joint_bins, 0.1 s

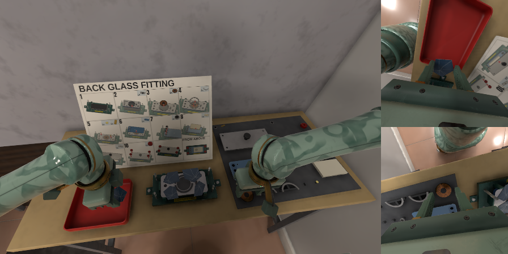R joints 94 52 -119 136 88 -83 113, 311 -205 44, 0 0 -100, 1 100 0, 50. L joints 47 45 -59 133 105 -132 38, 342 182 73, 4 -1 -100, 99 10 4, 47. Torso joints 313. Base. Head -7 49. Camera 153 -9 547, 66 -8 -75, -12 -99 0

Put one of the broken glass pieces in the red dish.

128 128 128 128 128 128 128 116 115 130 133 123 112 138 112 102 128 128 128 128 128 128
